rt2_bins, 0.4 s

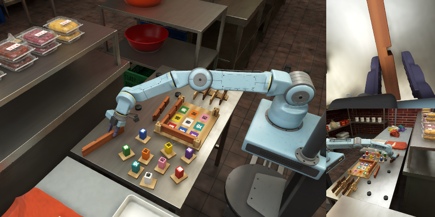R 733 403 31, 17 42 -89, 96 -29 5, 30. Camera 142 1046 938, 35 -67 -66, -88 -48 3

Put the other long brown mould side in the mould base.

0 128 128 128 128 128 128 234
